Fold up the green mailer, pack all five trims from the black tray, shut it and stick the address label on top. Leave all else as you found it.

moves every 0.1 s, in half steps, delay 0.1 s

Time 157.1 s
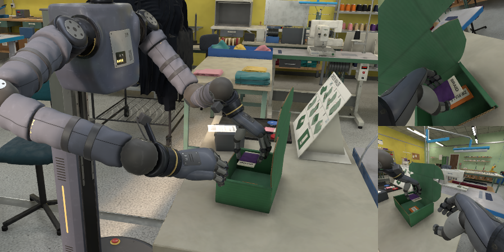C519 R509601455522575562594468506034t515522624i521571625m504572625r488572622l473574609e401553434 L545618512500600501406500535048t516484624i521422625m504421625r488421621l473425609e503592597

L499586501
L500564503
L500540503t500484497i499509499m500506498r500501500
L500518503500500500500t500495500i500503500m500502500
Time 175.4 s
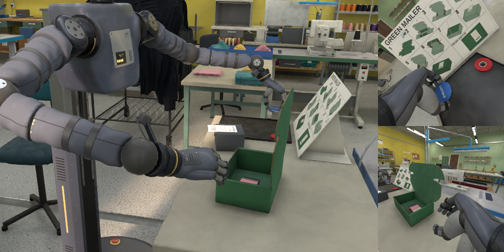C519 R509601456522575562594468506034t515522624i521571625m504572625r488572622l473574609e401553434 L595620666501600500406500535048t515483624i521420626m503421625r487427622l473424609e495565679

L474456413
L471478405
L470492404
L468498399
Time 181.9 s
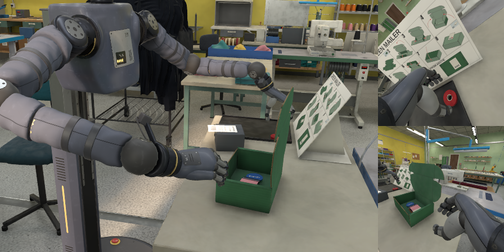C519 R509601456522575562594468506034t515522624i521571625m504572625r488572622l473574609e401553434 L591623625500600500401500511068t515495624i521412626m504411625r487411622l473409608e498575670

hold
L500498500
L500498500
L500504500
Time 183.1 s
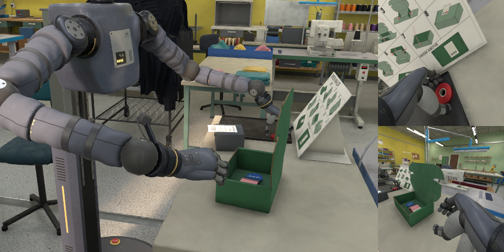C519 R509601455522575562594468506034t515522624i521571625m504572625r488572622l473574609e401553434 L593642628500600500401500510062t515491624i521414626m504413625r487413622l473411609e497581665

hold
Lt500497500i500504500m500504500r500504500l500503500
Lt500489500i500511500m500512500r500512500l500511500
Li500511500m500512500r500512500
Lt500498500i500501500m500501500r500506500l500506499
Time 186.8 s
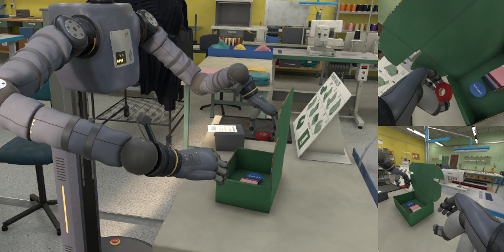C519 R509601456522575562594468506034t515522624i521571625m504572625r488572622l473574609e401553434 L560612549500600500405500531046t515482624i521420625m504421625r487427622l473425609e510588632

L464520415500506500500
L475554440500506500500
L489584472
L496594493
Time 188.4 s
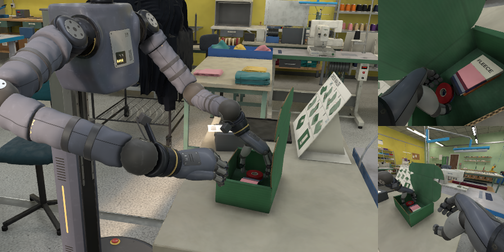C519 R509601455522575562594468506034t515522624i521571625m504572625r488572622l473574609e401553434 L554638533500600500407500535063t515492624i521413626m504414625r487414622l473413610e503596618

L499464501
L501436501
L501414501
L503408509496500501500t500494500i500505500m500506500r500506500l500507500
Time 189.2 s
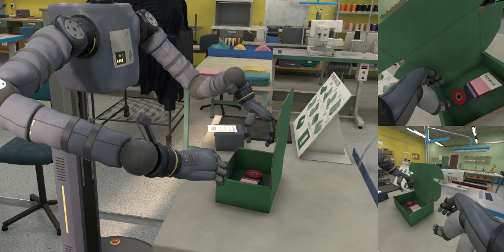C519 R509601455522575562594468506034t515522624i521571625m504572625r488572622l473574609e401553434 L556611539495599486406500535043t515482624i521424626m504425625r487424622l473423609e508591624

L521470555467500512500t500498500
L521472553467500512500t500499500i500502500m500502500
L521474555467500512500t500500499i500501500m500501500
L521474555467500512500t500498500
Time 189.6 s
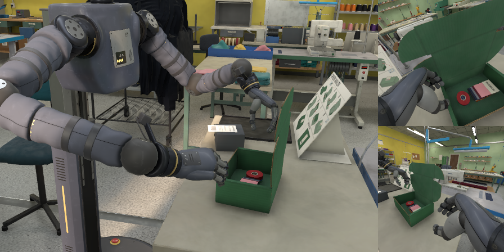C519 R509601455522575562594468506034t515522624i521571625m504572625r488572622l473574609e401553434 L560605551486591462406500535036t515479625i521429626m504428625r487428622l473426609e504591640

L522474554467500512500t500499500
L525478551467500512500
L531482543467500512500
L538486536467500512500
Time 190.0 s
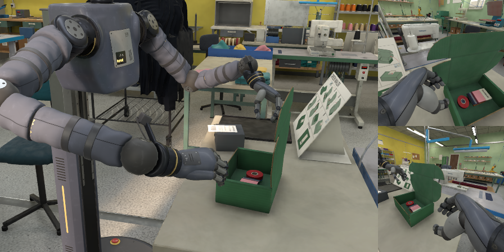C519 R509601456522575562594468506034t515522624i521571625m504572625r488572622l473574609e401553434 L565599561477577441407500536034t515478624i521429626m504428625r487428622l473426609e499590651

L545492529467500512500
L551496520467500512500
L556500512467498512500
L561502508469498511500
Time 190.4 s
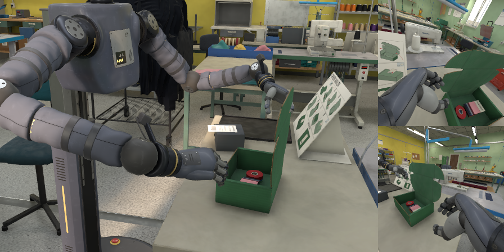C519 R509601456522575562594468506034t515522624i521571625m504572625r488572622l473574609e401553434 L576596566471558424407500536034t515478624i521429626m504428625r487428622l473426609e499590650

L559504506469500511500
L549504505473500510500
L527502502
L507500501497498500500
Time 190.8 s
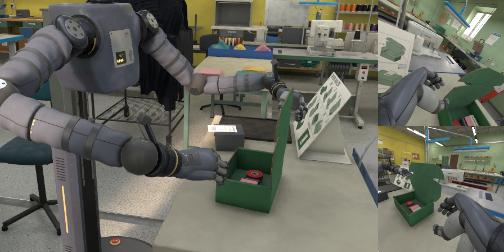C519 R509601455522575562594468506034t515522624i521571625m504572625r488572622l473574609e401553434 L587596567467538414407500536034t515478624i521429626m504428625r487428622l473426609e504591640

hold
L497500500500500500500
hold
hold
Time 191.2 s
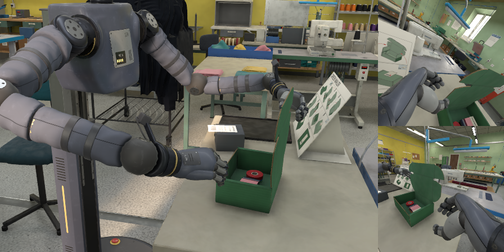C519 R509601456522575562594468506034t515522624i521571625m504572625r488572622l473574609e401553434 L587596567467537413406500535034t515478624i521429626m504428625r487428622l473426609e505591640

R504498501500500497500
R511492503499500493500
R521484504497502486500
R534478506496504482500
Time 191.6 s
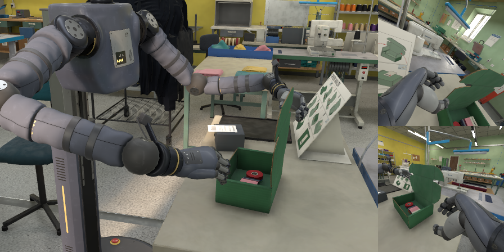C519 R511600456525575562593464506034t515522624i521571625m504572625r488572622l473574609e402554434 L587596567467538413406500535034t515478624i521429626m504428625r487428622l473426609e505591640

R542472509496506476500e513512502
R551464506495508472500e514514503
R557458506493512467500e517520506
R561452505493516465500e518524507
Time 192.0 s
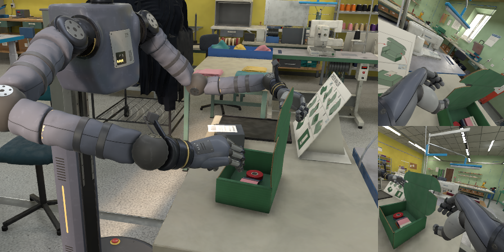C519 R521593457542571557585447504034t515522624i521571625m504572625r488572622l473574609e404557435 L587596567467538413406500535034t515478624i521429626m504428625r487428622l473426609e505591640

R562450501490518465500e521530510
R562448495489522466500e523532512
R562450489489528469500e525534514
R560452484489532472500e525538517
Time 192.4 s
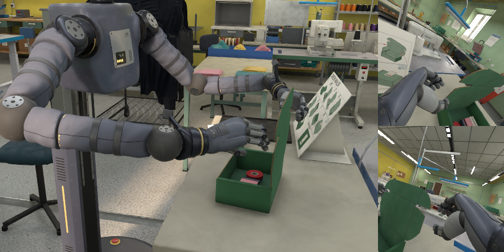C519 R538580455570559541566425496034t515522624i521571625m504572625r488572622l473574609e411564437 L587596567467538413406500535034t515478624i521429626m504428625r487428622l473426609e505591640

R554456481489534477500e527540519
R545466478489536486500e527542521
R538478476489534494500
R533490479490532501500e529544530
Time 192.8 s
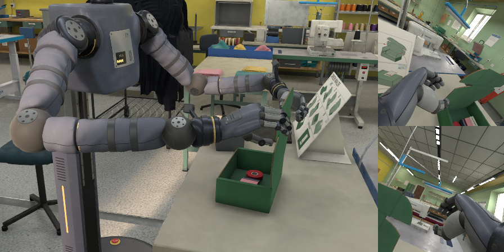C519 R548573450583553519555418488034t515522624i521571625m504572625r488572622l473574609e415570440 L587596567467538413406500535034t515478624i521429626m504428625r487428622l473426609e505591640

R527500482489530508500e531546534
R520514492490524518500e529544536
R513526499493516524500e529542536
R507544499505508531500e528540537
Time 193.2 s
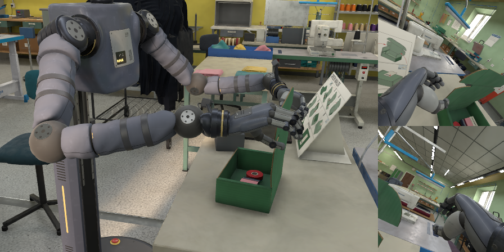C519 R553574446579561499560422482034t515522624i521571625m504572625r488572622l473574609e422579447 L587596567467538413406500535034t515478624i521429626m504428625r487428622l473426609e505590640

R503564492525504537500e527530530
R499574487543502536500e522520523
R497570491555500530500e520512517
R494562503556496526500e518510516
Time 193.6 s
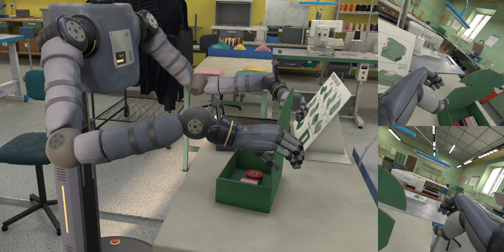C519 R553589445561578515577447465034t515522624i521571625m504572625r488572622l473574609e428586453 L587596567467538413406500535034t515478624i521429626m504428625r487428622l473426609e505591640

R491550514555492522500e518508513
R491536523554490517500e518508513
R491524525551488515500e518506513
R491514528547486510500
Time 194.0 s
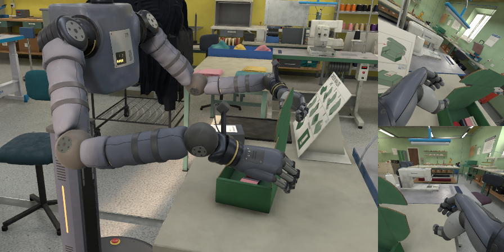C519 R551599450547572551586477454034t515522624i521571625m504572625r488572622l473574609e432588456 L587596567467538413406500535034t515478624i521429626m504428625r487428622l473426609e505591640

R491504528542486506500
R491496525540488503500
R491494523534488500500
R493492518528488497500
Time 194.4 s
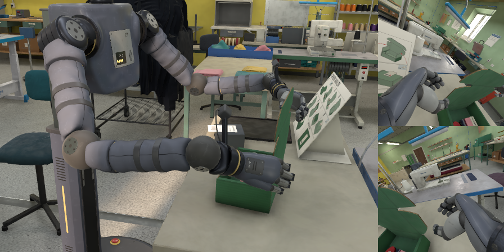C519 R549599457538553576591495458034t515522624i521571625m504572625r488572622l473574609e435589459 L587596567467538413406500535034t515478624i521429626m504428625r487428622l473426609e505591640

R494490514524490499500
R494490511518494499500
R496494507513496499500
R497496503507498499500
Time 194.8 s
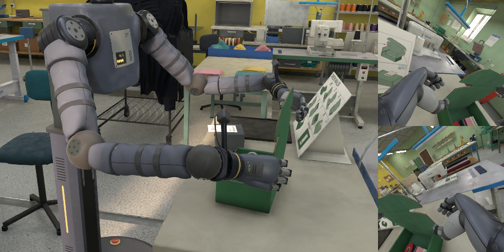C519 R547597461533539586593500464034t515522624i521571625m504572625r488572622l473574609e437590461 L587596567467538413406500535034t515478624i521429626m504428625r487428622l473426609e505591640

R499498501
hold
hold
hold
R510500521r500497500l500497500 L493500479t500498500i500502500m500501500r500503500l500503500
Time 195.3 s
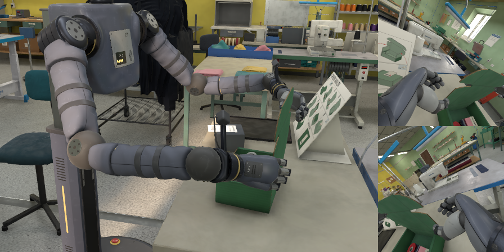C519 R547596461533538587593500464034t515522624i521571625m504572625r488572622l473574609e437590461 L587596567467538413406500535034t515478624i521429626m504428625r487428622l473426609e505591640

R518500541t500504500i500498500m500499500r500494500l500494500e506504509 L486500457t500493499i500504499m500502499r500507500l500507500
R522500551t500502500i500497500m500498500r500497500l500497500e506506511 L482500447t500495500i500506500m500505500r500505500l500505500
R521500553t500503500i500496500m500491500r500495500l500495500 L482498447t500496500i500505500m500505500r500505500l500505500
R519500551t500503500i500496500m500496500r500495500l500495500 L481500449t500497500i500504500m500504500r500504500l500503500
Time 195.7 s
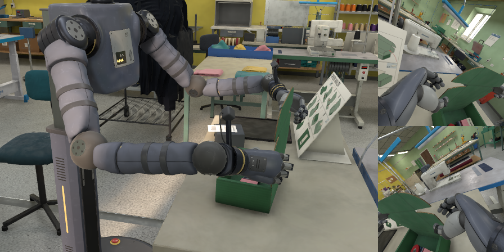C519 R551596470533538587593500464030t515525624i521569625m504570625r488568622l473570609e438591463 L584596558467538413406500535025t515473624i521434625m504431625r487434622l473432609e504592637

R517500543i500496500m500496500 L485500459t500497500i500503500m500505500r500503500
R508500526t500503500i500496500m500497500 L490500476t500499500m500501500
R503500509t500503500i500497500 Lt500493498i500505499m500502499
Rt500503500i500498500 Lt500499500i500501500m500501500
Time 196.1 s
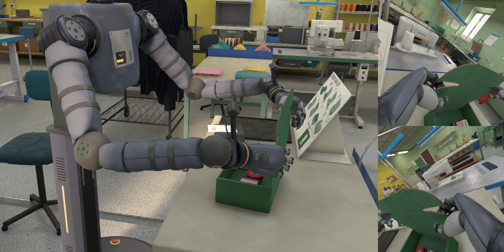C519 R554596477533538587593500464021t515528624i521564625m504564625r488563622l473565609e440593466 L581596550467538413406500535019t515470624i521437625m504436625r487437622l473435609e503594634

R500498500t500503500i500495500m500496500r500496500l500496500 Lt500494499i500503499m500502500r500505500l500506500
Rt500503500m500496500r500495500l500494500 Lt500501501i500502500r500504500l500503500
Rt500504500i500495500m500496500r500495500 Lt500498501i500504500m500505500r500506500l500505500
Ri500495500m500496500r500495500l500494500 Lt500499501r500506500l500505500
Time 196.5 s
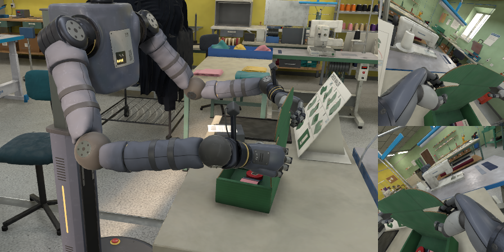C519 R554596477533538587593500464013t515531624i521559625m504560625r488559622l473561610e440593466 L581596551467538413406500535012t515467624i521441625m504438625r487441622l473438609e503594634

Rt500503500i500495500m500496500r500495500l500494500 L500500500t500497500i500504500m500505500
Rt500503500i500495500m500496500r500494500l500494500 Lt500495500i500504500m500505500r500506500l500505500
Rt500504500i500494500m500495500 Lt500495500i500504500m500505500l500505500
Ri500496500m500495500 Li500504500m500505500
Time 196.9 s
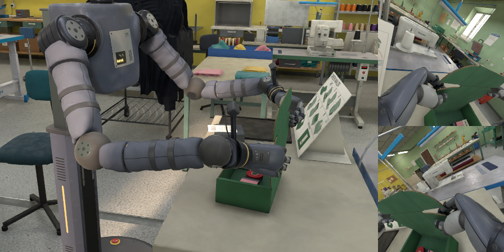C519 R554596477533538587593500464005t515535624i521554626m504555625r488553622l473554610e440593466 L582596551467538413406500535004t515464624i521445625m504444625r487447622l473444609e503594634

Rt500504500r500499499 Lt500501500i500504500m500505500r500501499
Rt500503500i500496499m500500499r500499499l500496500 Lt500493498i500502499m500500499r501503499l500502500
Rt501510497i499495498m500499499r500498499 Lt501486495i499504498m500501499
Rt501516494i499492497m500498498 Lt502481493i499506497m500501498
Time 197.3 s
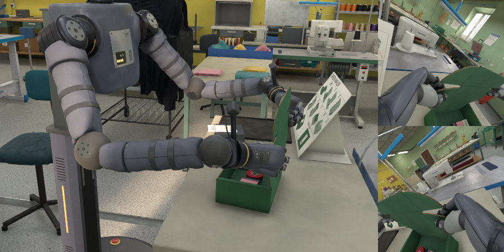C519 R554596477533538587593500464000t515536625i521551626m504552625r488552621l472551610e440593466 L582596551467538413406500535000t515463625i521448625m504447625r487448622l473448609e503594634

R499500501500502500500t502517493i499490496m500497498 L499500501500498500500m500503498r500503498
R493502504500514500500t501517493i499488495m501495498 L491502503501484501500i500508497m500504498r500504498l500501500
R484502507500528500500t501516494l501498499 L484502504501472501500
R480500511501534501500r500498499 L479502504500466500500i499509496
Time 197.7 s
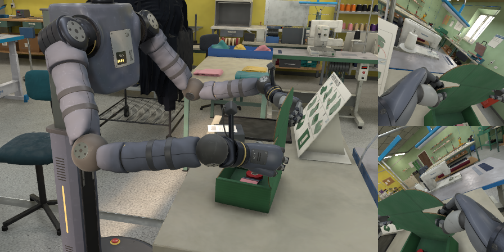C519 R554596477539538584591500458000t516538624i521551626m504551624r487551621l472550610e437594466 L581596551474538411404500528000t516461624i521448625m504447624r487448622l473448609e501595635

R483500511500534503500i499489496 L479502504500466500500t501484494
R486500511496532504500 L480500500504468501500
R489500514493532507500 L482500496510468502500
R490498515490530510500 L480500494514470503500
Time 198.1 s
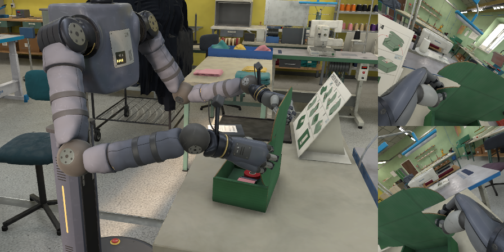C519 R550596479558541571577500436000t515537624i521550626m505551624r487551621l472550610e427600469 L578596552497541409400500503000t515461624i520448625m504447624r487448622l472448610e491601639

R491498517489528514500 L482500493518470504500i500508497l501502499
R493498518487528515500 L483500491520470503500
R494498517486528517500 L483500491521472504500
R496498518487528518500 L483500489521474507500e491512450
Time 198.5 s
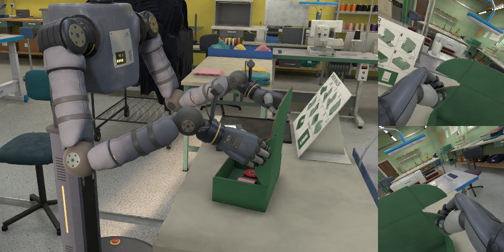C519 R548596481567552552561500421000t515538624i521550626m505551625r487551621l472549609e427605480 L575596551517552416402500481000t515460624i521447625m504447625r487447623l473450609e484606631

R497498523488526520500e529504530 L485500487521474507500e503502460
R498500524490526518500e531496512 L485500487521472507500e513496468
R498500524491528517500e532494510 L483500483518472507500e517494469
R498502530496530513500e530496516 L482502481511470506500e513496470
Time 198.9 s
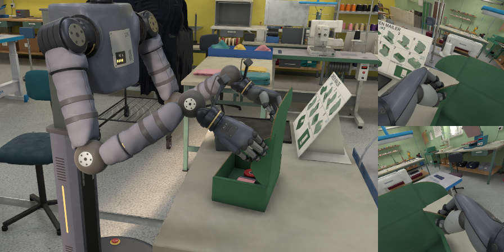C519 R547596483569565533543500410000t515538624i521550626m505551625r487551621l473548609e433607486 L572595550530565430408500460000t515460624i521447625m503446625r487447622l473450609e484607623

R498502533499532504500e524498519 L479504479503468503500t501486495i499510496r501505498e506498469
R501504535501530496500e515502521 L479504476494468497500e497502472
R504506535504528487500e510504521 L480506472489470494500e493502479
R507506535503526483500e507502518 L483508472486472491500e493502482
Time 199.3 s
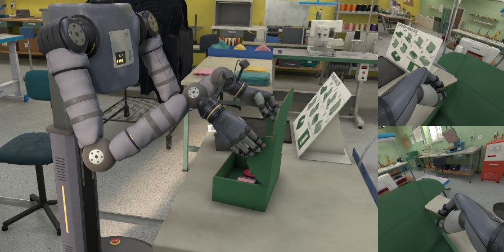C519 R546595488575564515520500402000t516538624i521552626m505551625r487549620l473548609e437606490 L568595547547564439421501439000t516459624i520445626m504447625r487450621l473450609e485607617

R505508534503522480500e503504517 L482510473486476489500i500511496r500501500e494502489
R486516531503512483500m500498499e477512511 L470518487486486489500e493504521
R464528532503502486500e448518507 L455530502487498490500t499486495r500499501e480508548
R453540532502498487500e431520504 L448540509489504491500e458514552
